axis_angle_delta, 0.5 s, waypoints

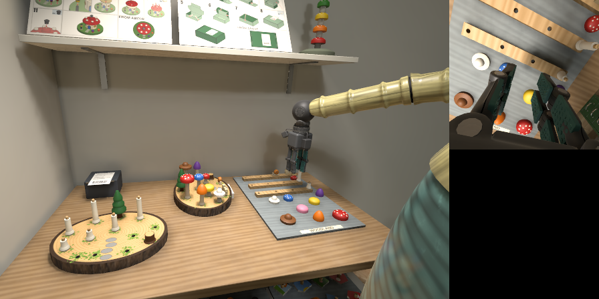R 792 -426 140, 0 1 -100, -3 -100 -1, 36. Base. Camera 99 239 480, 86 -42 -29, -42 -90 4

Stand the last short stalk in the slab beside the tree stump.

position: 0.4 -9.5 -3.3; rotation: -0.29 -0.08 0.95 1.0
base: 0.0 0.0 0.0
